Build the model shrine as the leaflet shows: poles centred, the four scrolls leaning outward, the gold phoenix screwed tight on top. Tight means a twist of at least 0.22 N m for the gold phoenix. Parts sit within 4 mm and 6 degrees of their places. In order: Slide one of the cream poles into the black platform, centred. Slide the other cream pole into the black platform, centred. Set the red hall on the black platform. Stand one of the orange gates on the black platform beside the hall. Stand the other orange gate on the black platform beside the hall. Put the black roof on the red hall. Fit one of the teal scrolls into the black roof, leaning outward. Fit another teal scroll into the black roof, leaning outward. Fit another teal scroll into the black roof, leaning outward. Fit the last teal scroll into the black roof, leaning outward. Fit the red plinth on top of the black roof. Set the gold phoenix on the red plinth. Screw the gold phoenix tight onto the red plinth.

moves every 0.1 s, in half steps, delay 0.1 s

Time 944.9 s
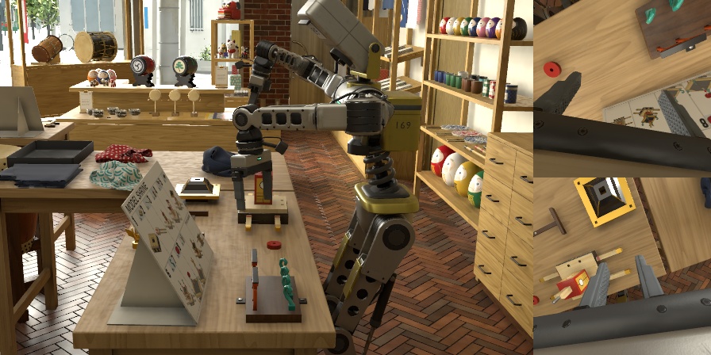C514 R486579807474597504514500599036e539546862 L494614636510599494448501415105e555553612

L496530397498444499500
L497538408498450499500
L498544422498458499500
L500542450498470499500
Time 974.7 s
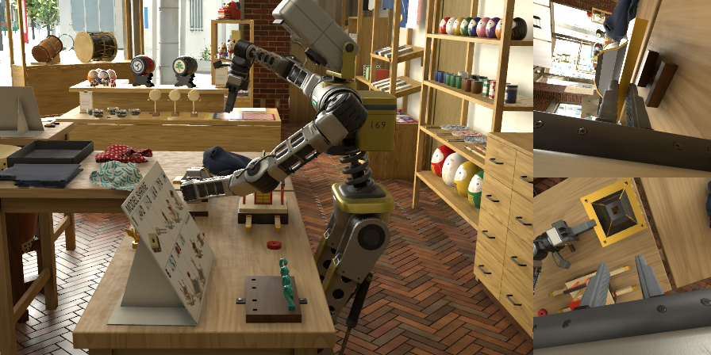C514 R467579806474597504514500599036e520546861 L440638790496511599501599489012e498608696

L503450497517500502500
L505440491513500500500
L513428479510500501500
L526422467
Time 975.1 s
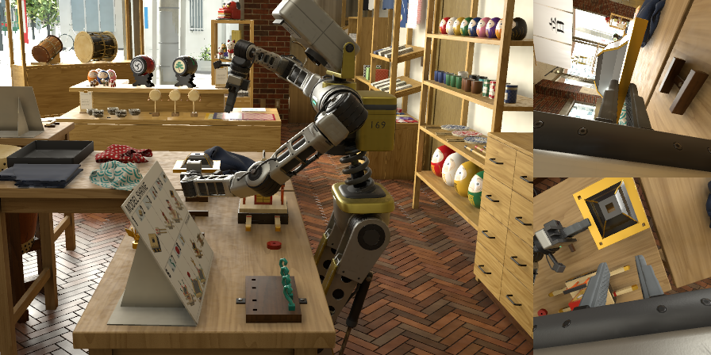C514 R467579806474597504514500599036e520546861 L441626789496500600500600500012e499610693

L540424450502502501500
L551428441
L557434433503502503500
L561438431
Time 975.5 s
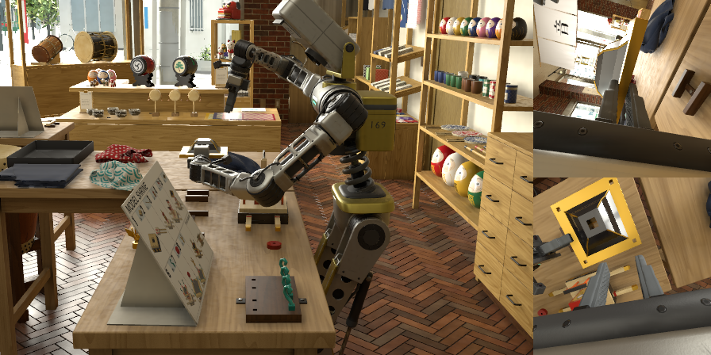C514 R467579806474597504514500599036e520546861 L449611778496500600500600500012e500611673

L566444433503504503500
L569448432
L571452432
L574456435
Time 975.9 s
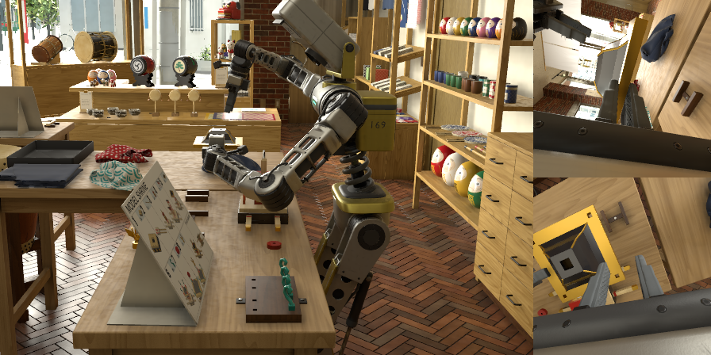C514 R467579806474597504514500599036e520546861 L465599761497499600498600501012e508607647

L579462436503502500500
L582470438
L586480442501504498500
L590488448
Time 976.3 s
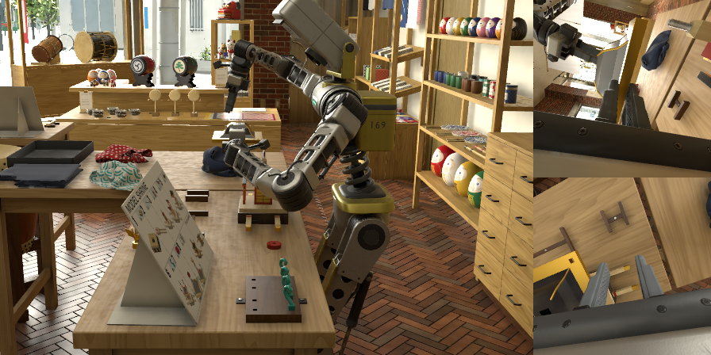C514 R467579806474597504514500599036e520546861 L480593749497499600499600501012e517603634

L587502454503502500500
L578516461
L552526476
L526528488
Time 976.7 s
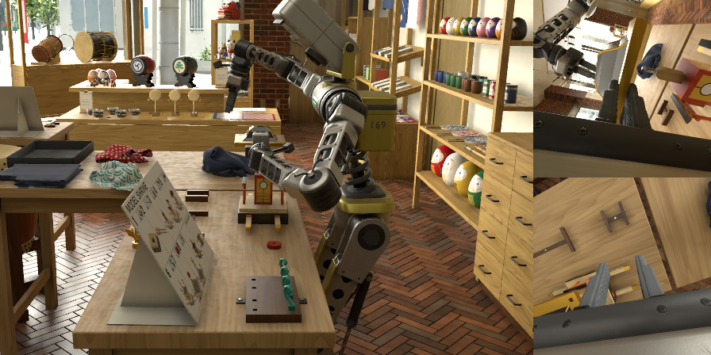C514 R467579806474597504514500599036e520546861 L497595739498499600500600501012e533599623

L508516497
L503506500
hold
hold
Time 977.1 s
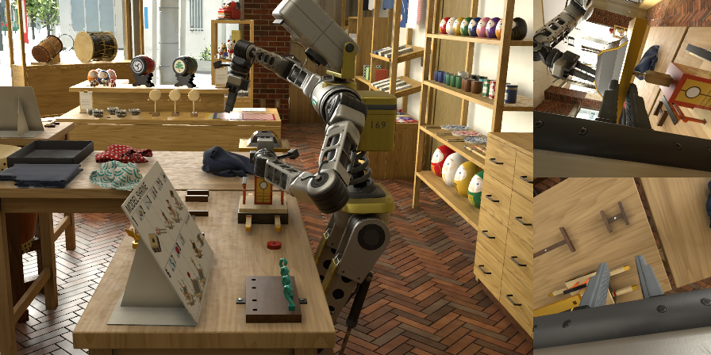C514 R467579806474597504514500599036e520546861 L499598738498499600500600501012e538599622

L499498502
hold
L499500502503500500500
L499504502
L500510503504498498500
L500518503
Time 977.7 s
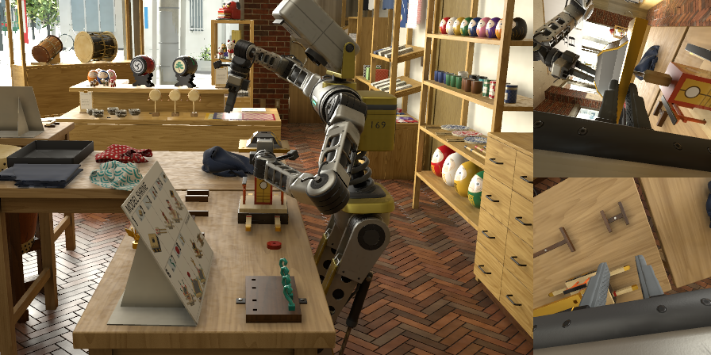C514 R467579806474597504514500599036e520546861 L499600739498498600500600502012e538601622

L500524503503500500500
L500528500
L500528500
L500526500
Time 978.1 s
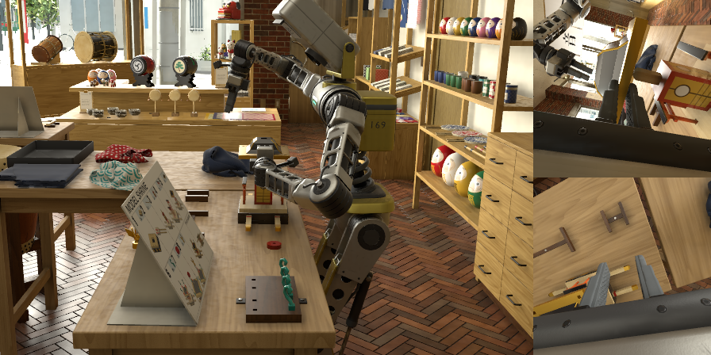C514 R467579806474597504514500599036e520546861 L499605739498497600500600503012e540603624

L500526503
L502526501
L500526500
L500526500
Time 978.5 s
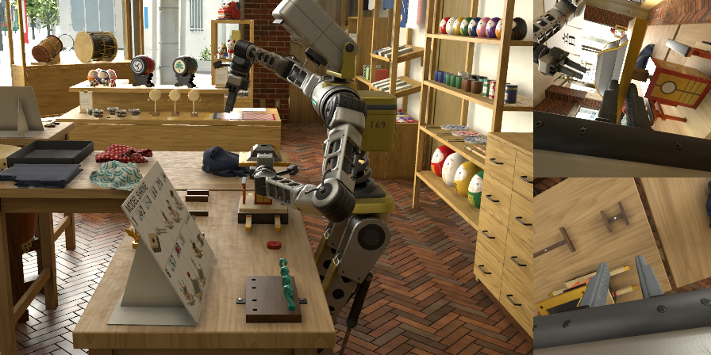C514 R467579806474597504514500599036e520546861 L499611739498497600500600503012e542607626

L500526500
L500528500
L500524500
L500520500
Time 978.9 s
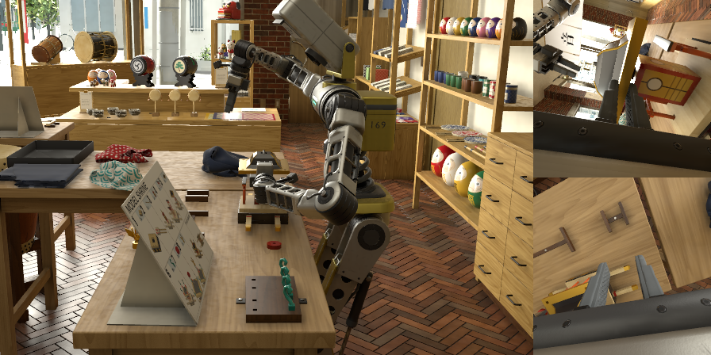C514 R467579806474597504514500599036e520546861 L499617739498497600500600503012e544609627

L499514502
L499510502
hold
hold
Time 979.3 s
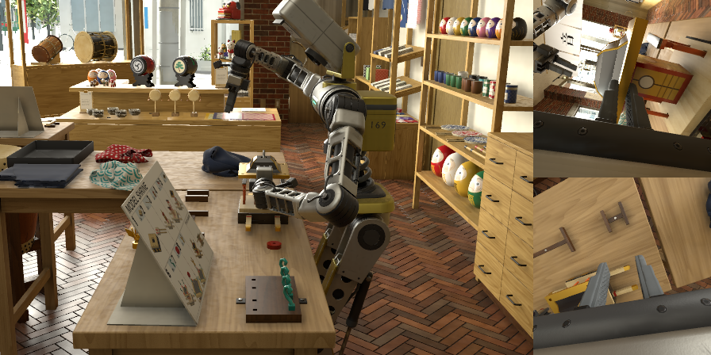C514 R467579806474597504514500599036e520546861 L499620739498497600500600503012e544610628

hold
hold
hold
hold
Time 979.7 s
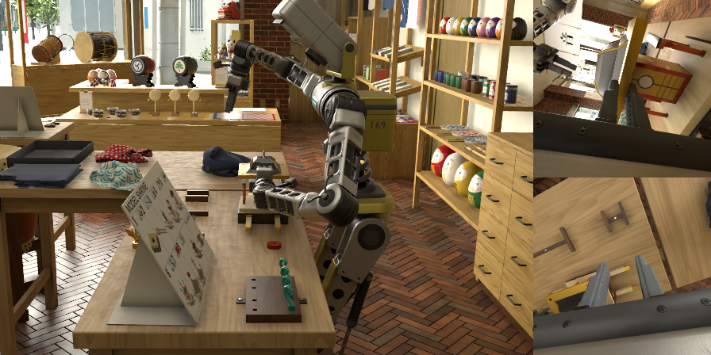C514 R467579806474597504514500599036e520546861 L499620739498497600500600503012e544610628

hold
L502500501500500500512
hold
hold
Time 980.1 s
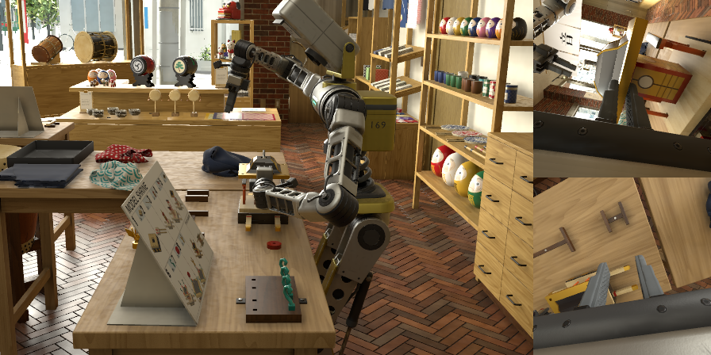C514 R467579806474597504514500599036e520546861 L499620739498498600500600502024e544610628

hold
hold
hold
hold
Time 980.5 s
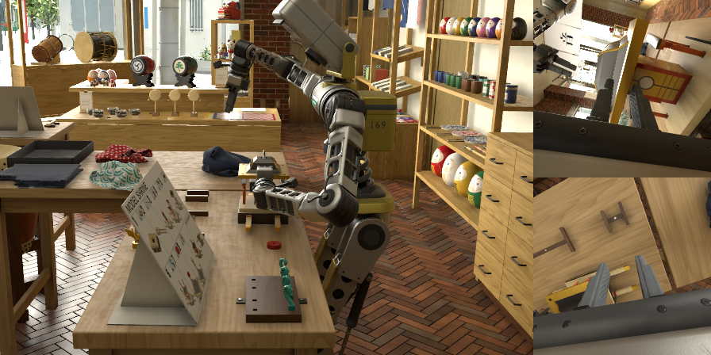C514 R467579806474597504514500599036e520546861 L499620739498497600500600503024e544610628

hold
L498502499
hold
hold
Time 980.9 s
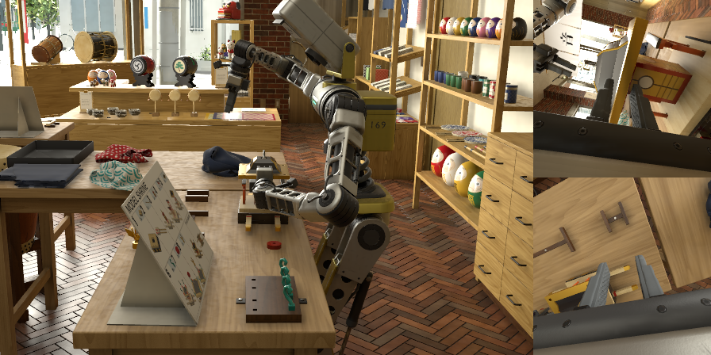C514 R467579806474597504514500599036e520546861 L499620739498497600500600503024e544610628

L500500494
L502500486
L502502473
L503500460500504500500
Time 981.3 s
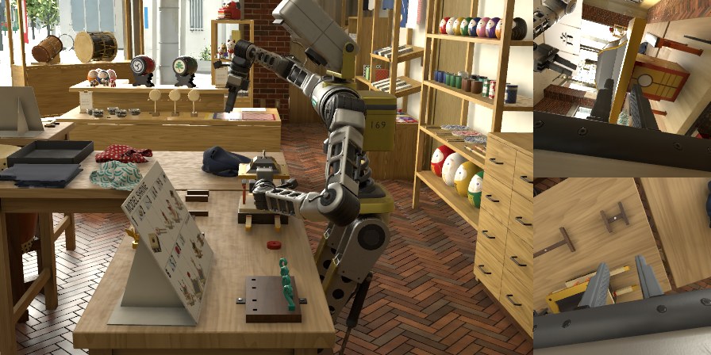C514 R467579806474597504514500599036e520546861 L499620736498497600500600503024e546609627

L505492449492522501500
L508482441482542500500
L510476440476554503500
L510476443474560506500
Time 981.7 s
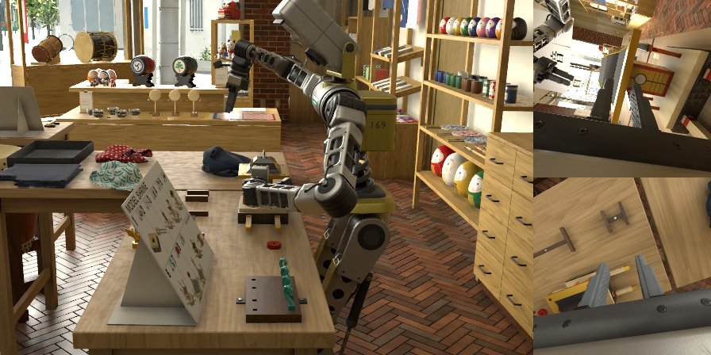C514 R467579806474597504514500599036e520546861 L500618726518506598500600494024e542602622

L509476447472562511500
L503478453474562515500
L497478458473560519500
L492478464475558523500
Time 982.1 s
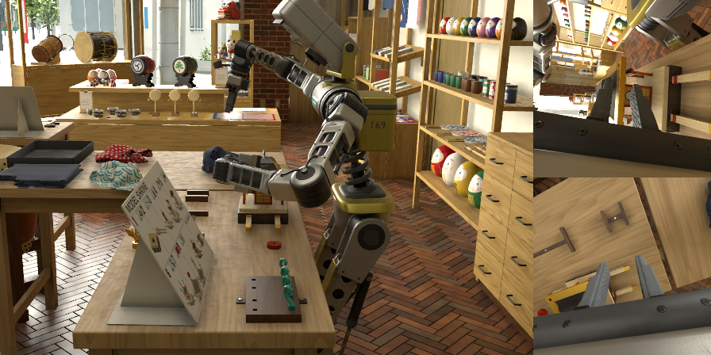C514 R467579806474597504514500599036e520546861 L501612713560530574481595477024e523596626

L486480470475556526500
L482480474475556529500
L480480475477556533500e421448540
L477480475479556534500e427424533
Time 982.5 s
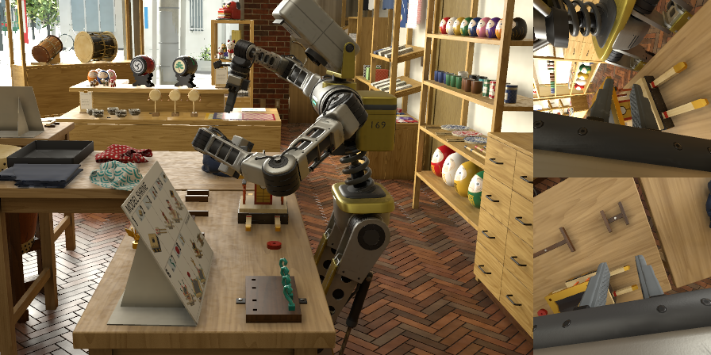C514 R467579806474597504514500599036e520546861 L498608707574555538451583475024e505589635

L477478475480554536500e438408526
L475478476484554537500e451406524
L470478477486554538500e462406523
L469478478489554538500e471410525
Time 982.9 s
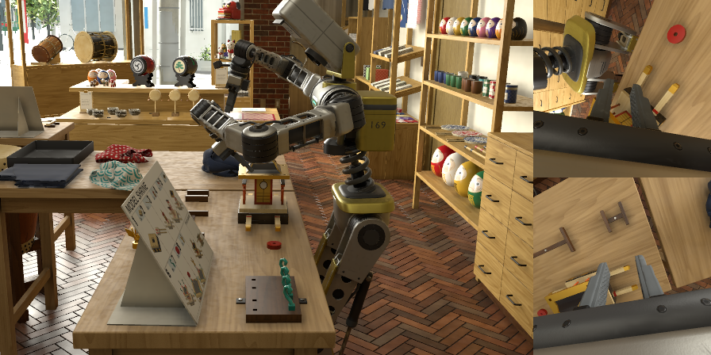C514 R467579806474597504514500599036e520546861 L493604703566575505426566488024e496575639

L467476480490554539500e483406520
L467476480493554539500e495406512
L464472480497554537500e505408510
L463470482501556535500e516412503
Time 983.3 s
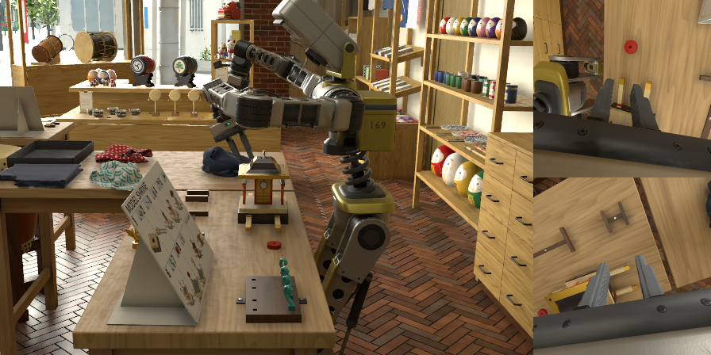C514 R467579806474597504514500599036e520546861 L486598698539590478411543518024e492555643

L461470485503558534500e526416494
L461468487505558531500e533426489
L462464489509560529500e536454476
L464458490512560526500e537478466
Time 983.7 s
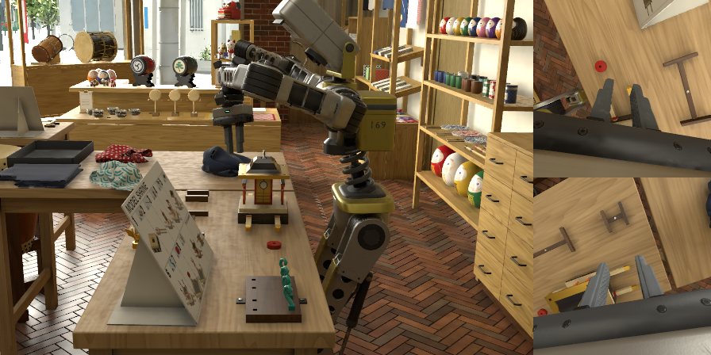C514 R467579806474597504514500599036e520546861 L476591695500596472422518561024e499535641

L470454492513558522500
L479452497513554516500
L486462501512540510500
L493472502508526507500
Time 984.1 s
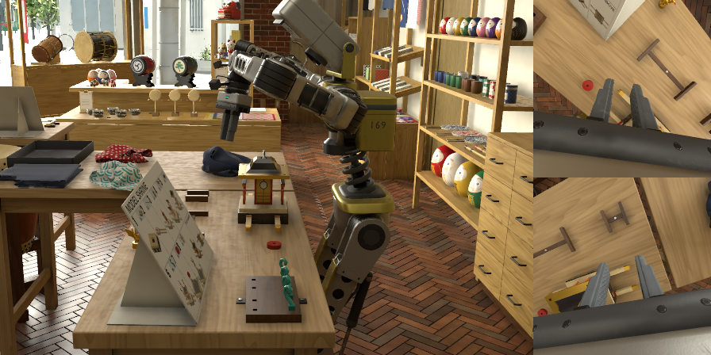C514 R467579806474597504514500599036e520546861 L471581694479597486449502586024e506535634

L497486500503512503500
hold
L500500500500500500500
hold
B499500501
B496500507
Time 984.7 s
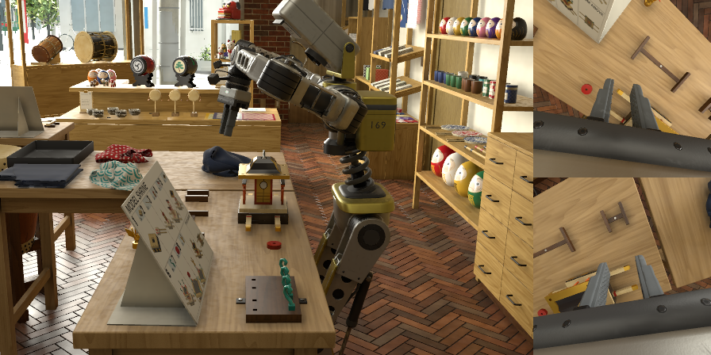C514 R467579806474597504514500599036e520546861 L471579694477597488454500589024e507535633

B491500519
B485500533
B478499546
R500498497 B473498557
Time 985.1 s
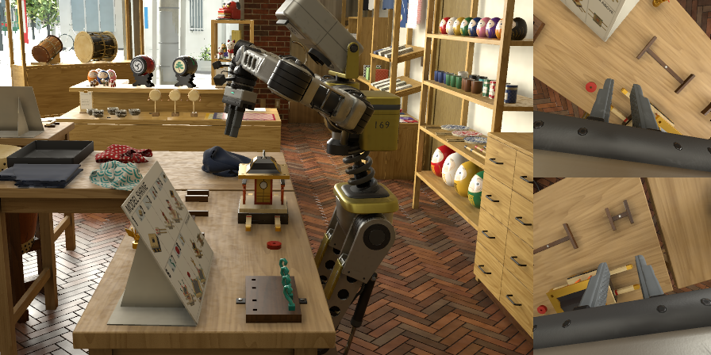C514 R467579801474597502508500600036e517546859 L477579689478597487450500586024e516535630

L503500500 B469498566
R501500498 B466498572
L501500498 B465498575
B465497576
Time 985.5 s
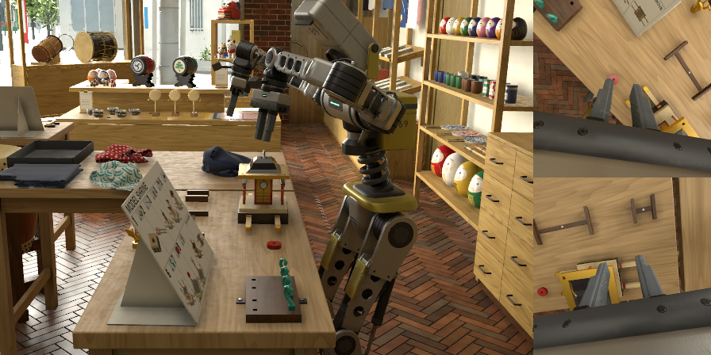C514 R469579783474597498490500599036e508546849 L501580675481597483434500575024e550535624

B466497573
B468498568
B472499561
B476499551
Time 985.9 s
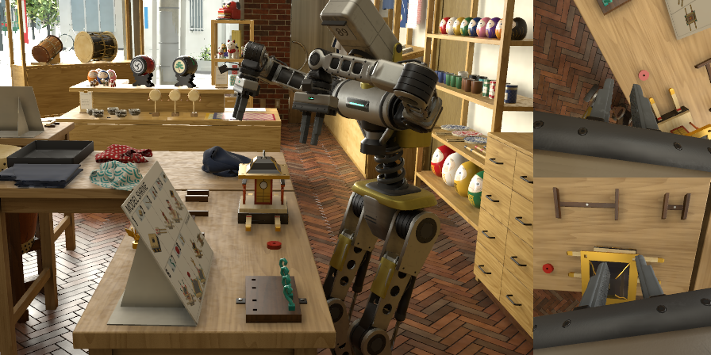C514 R477579763475597492468500595036e500546836 L531579665485597479420500559024e591535626

B482499539
B488499526
L497500500 B495500513
R497502503 L494500500 B501500509
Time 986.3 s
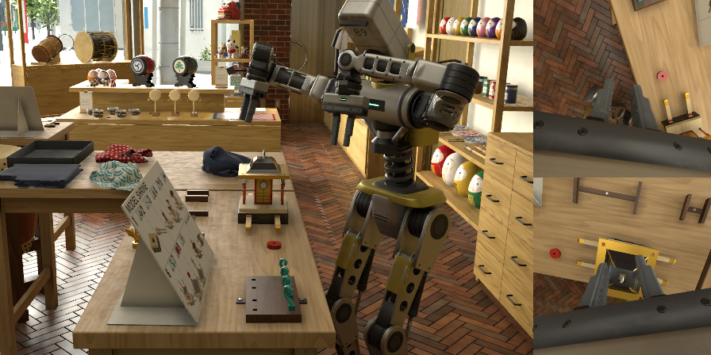C514 R484579753476597489456500590036e497546828 L550579662487597477413500548024e614535631

B507500518
R498500499 L500502500 B513500534
L503502497 B518501549
R500500494 B522502560
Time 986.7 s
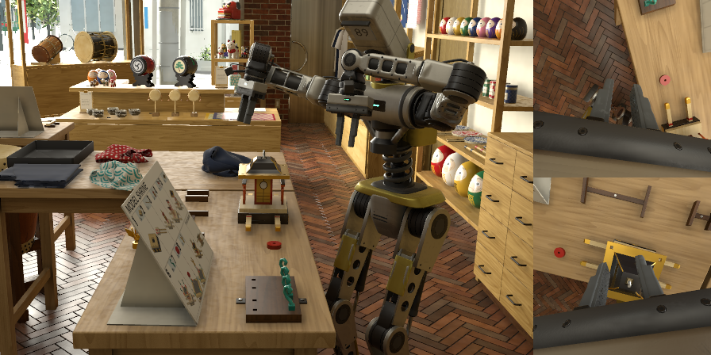C514 R481579742477597487450500587036e487546815 L553579657489597476409500542024e621535630

B524502568
B525502572
B525501572
B524501567
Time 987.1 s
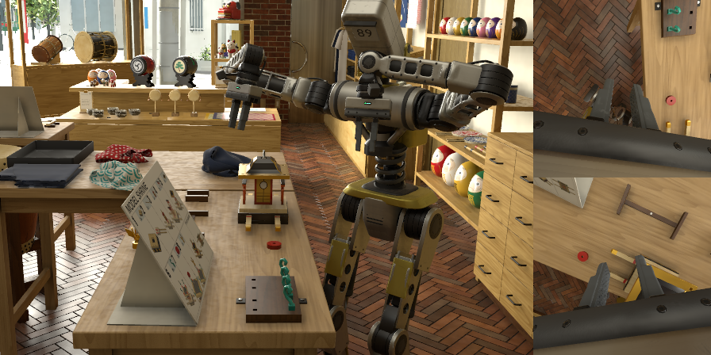C514 R477579710481597483433500575036e468546782 L566579642494597475403500523024e638535629

B521501559
B517501548
B512501534
B506501519
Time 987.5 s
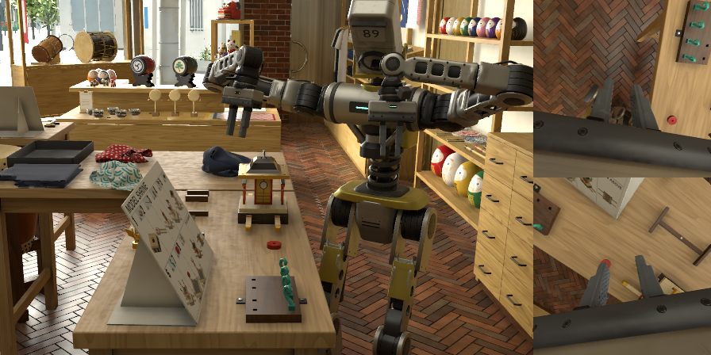C514 R479579687483597480423500564036e460546761 L577579632498597474400500508024e648535631

R499500504
L499498502
hold
hold
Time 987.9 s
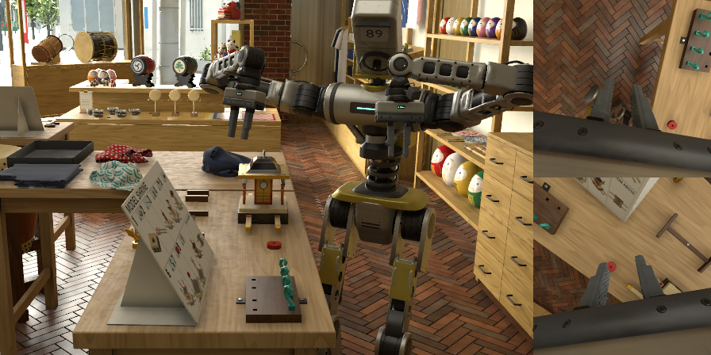C514 R480579683484597480421500561036e459546756 L580579631499597474400500504024e651535631

hold
hold
hold
R505504488500506500500
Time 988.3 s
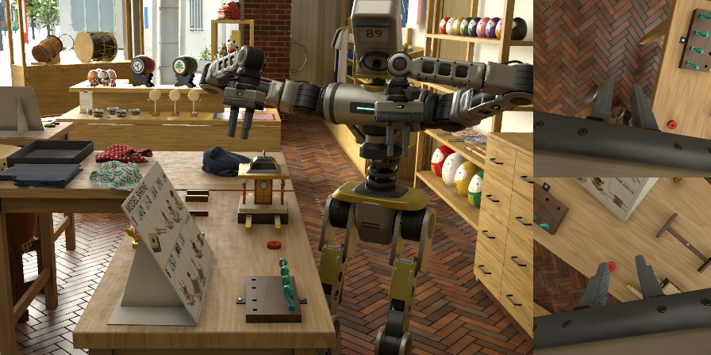C514 R480579682484597480421500561036e459546756 L580579631499597474400500504024e651535631

R511510472501516498500
R519530450503528497500
R525550434503538497500
R530562428501546496500
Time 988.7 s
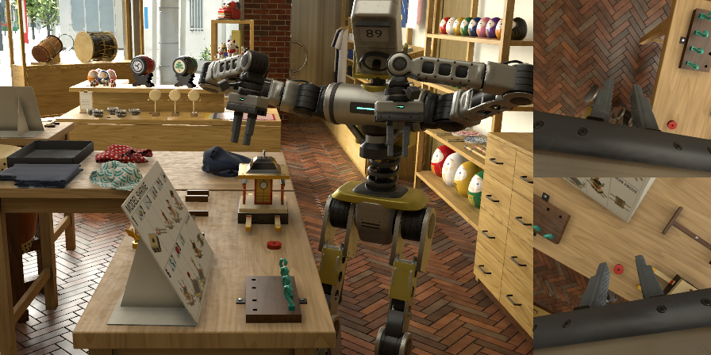C514 R483584675483597483431500572036e459544749 L580579631499597474400500504024e651535631

R531562427500550494500
R530562428501554493500
R533562428499556492500
R534562426499558492500e531514411
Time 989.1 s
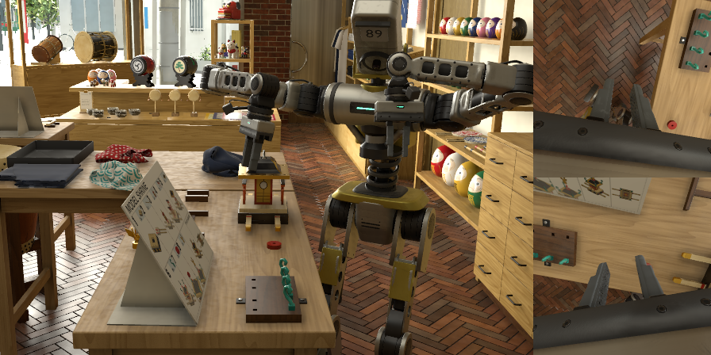C514 R490599657482598493468501595036e464545724 L580579630499597474400500504024e651535631

R536562428499560489500e536518415
R537560426499560489500e539524420
R537560426496560489500e541528427
R538560425496558489500
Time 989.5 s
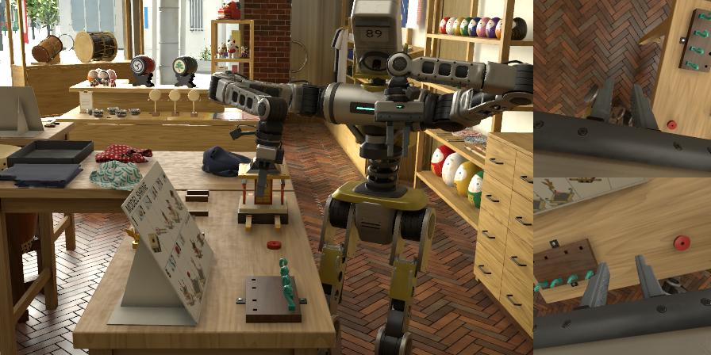C514 R497610643487599499506502600036e470549710 L580579631499597474400500504024e651535631

R538558425496556489500
R541556424496554489500
R540556426496550489500
R537556429497544492500
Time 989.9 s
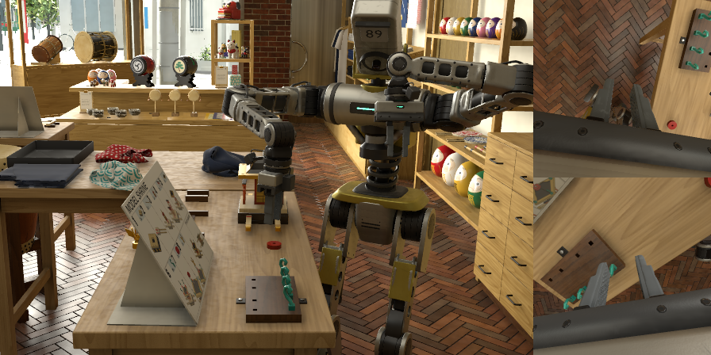C514 R506623628495600501546501589036e481556695 L580579631499597474400500504024e651535631

R531554437498538493500
R521544457497528495500
R510532477497518497500
R503516490
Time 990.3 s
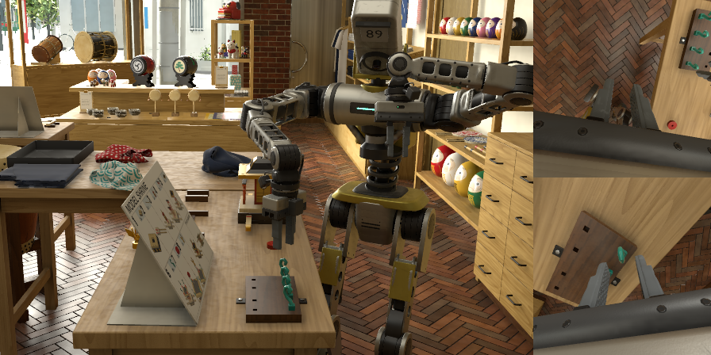C514 R512634617500600501567500575036e494565685 L580579630499597474400500504024e651535631

hold
hold
hold
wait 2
R499512502
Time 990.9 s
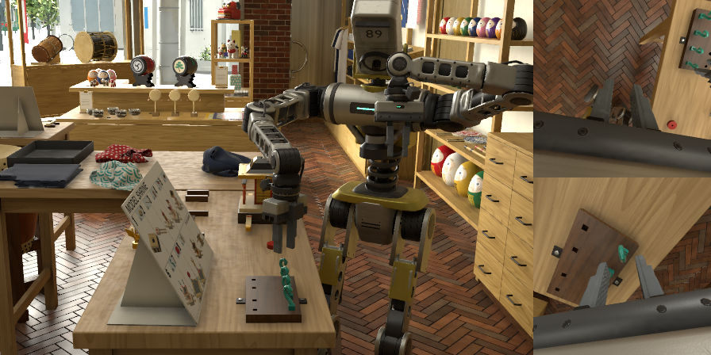C514 R512635616500600500568500573036e495566685 L580579630499597474400500504024e651535631

R499526502
R497540500
R500546500
R500544500500502500500
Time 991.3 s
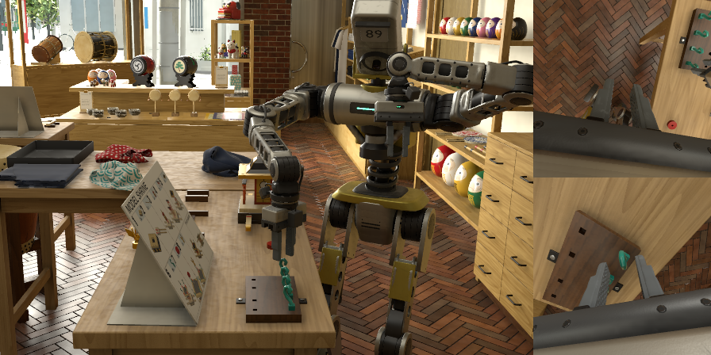C514 R512641616500600500568500573036e496569684 L580579630499597474400500504024e651535631

R500538500
R500528500
R500518500
hold
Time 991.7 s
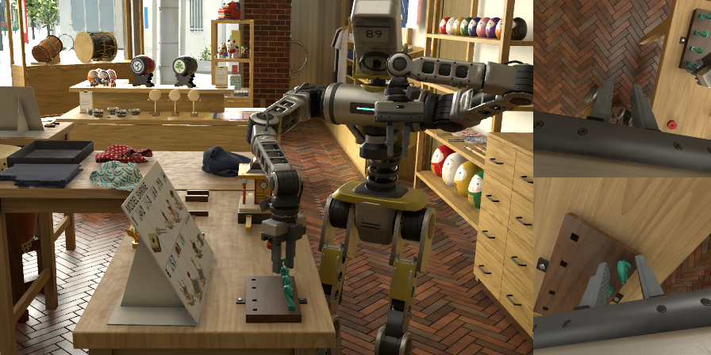C514 R512649616500600500569500573036e498574684 L580579630499597474400500504024e651535631

hold
R500500500500500500464
hold
hold
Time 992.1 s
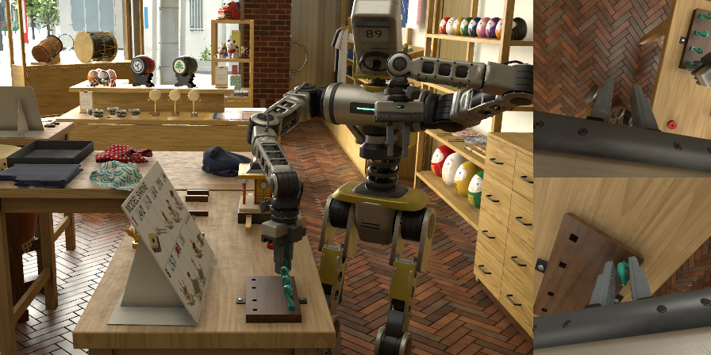C514 R512649616500600500569500573008e498574684 L580579631499597474400500504024e651535631

hold
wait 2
R500492500
R499482502500498500500
R497460510500494500500
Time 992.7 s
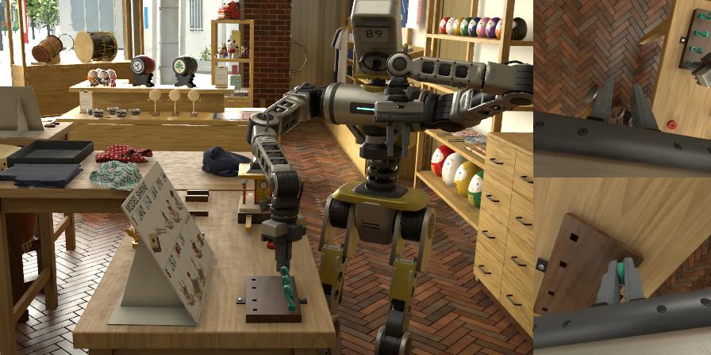C514 R512647616500600500568500573008e497573684 L580579630499597474400500504024e651535631

R492442522500490500500
R481428544501480498500
R474426564501472498500
R471426577501466498500
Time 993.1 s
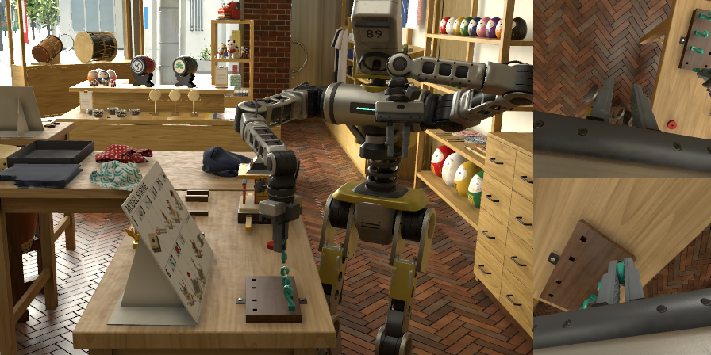C514 R508633625500600500558500582008e484564692 L580579630499597474400500504024e651535631

R471428580503464500500
R475430576503466500500
R478436566503472500500
R485448545500482500500
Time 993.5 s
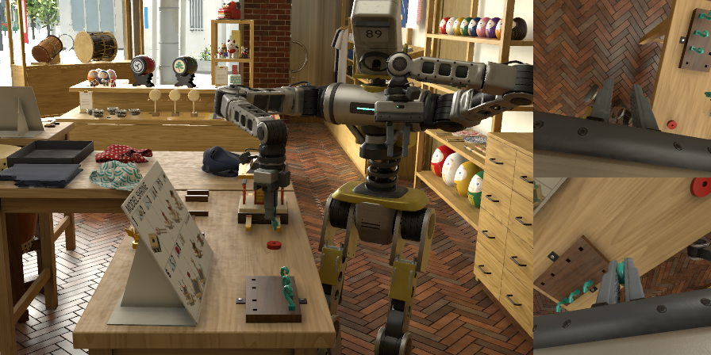C514 R503620639500600500538500592008e474557702 L580579631499597474400500504024e651535631

R493462523500490500500
R498480509
hold
hold
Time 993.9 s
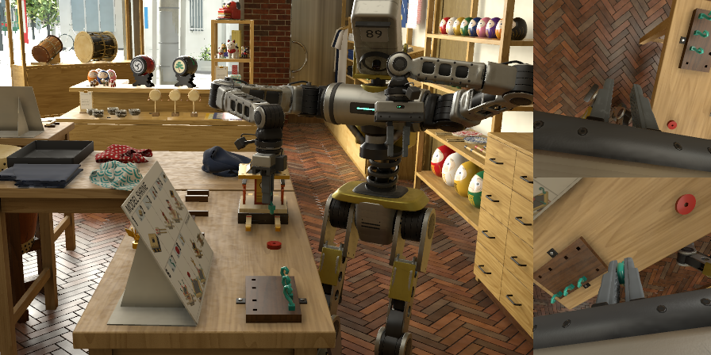C514 R502613644500600500532500595008e470553708 L580579630499597474400500504024e651535631

B500500499
R500500500500498500500 B499500492
B497500480
R499500502500500500500 B495500465
B493500451
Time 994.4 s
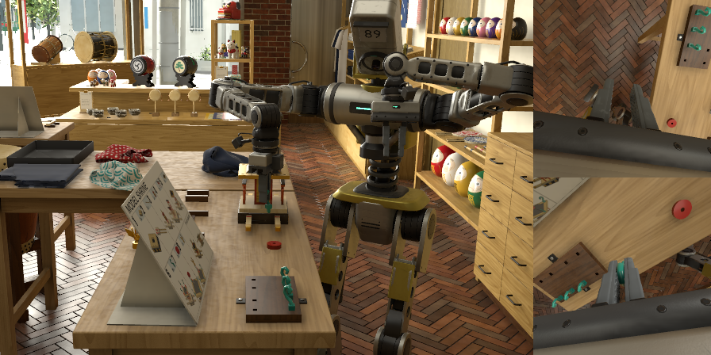C514 R497613649500600500537500593008e469553716 L574579632498597474401500510024e645535629

R499500502 L497500500 B491501440
R499500502 B490501432
R499500502 L499500502 B489501428
B489500426
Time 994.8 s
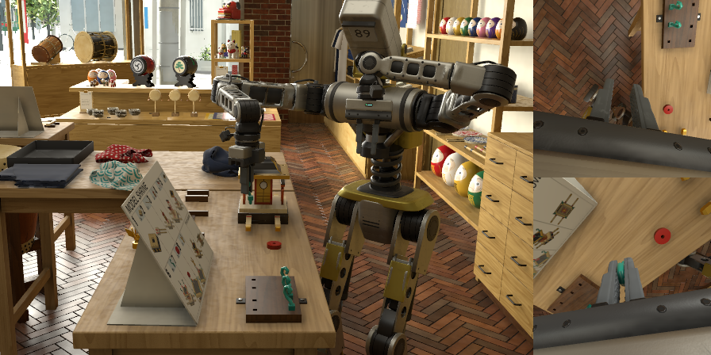C514 R484613672500600500554500584008e470553743 L557579640493597475404500529024e626535623

B490500428
B491501433
B491501441
B493500451
